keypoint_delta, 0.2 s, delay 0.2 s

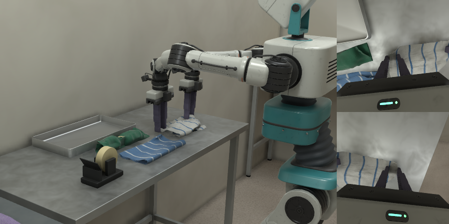R 112 607 2034, -3 100 -5, 55 6 83, 30. L -12 606 1849, 4 100 5, 56 -6 83, 30. Base. Camera 1446, 1 28 96, 100 -3 0

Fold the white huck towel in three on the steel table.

R508501515500500502500499502 L491501489497501497497499497 B500500500
